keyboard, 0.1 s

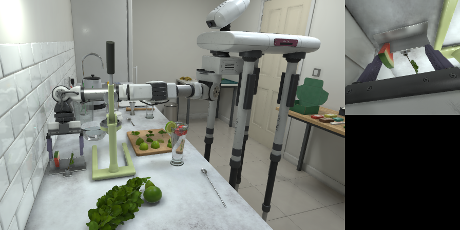R -383 412 782, 11 94 -33, 94 1 34, 95. Base. Camera 1376, 1 30 96, 100 -4 0

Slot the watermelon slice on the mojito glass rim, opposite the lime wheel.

-
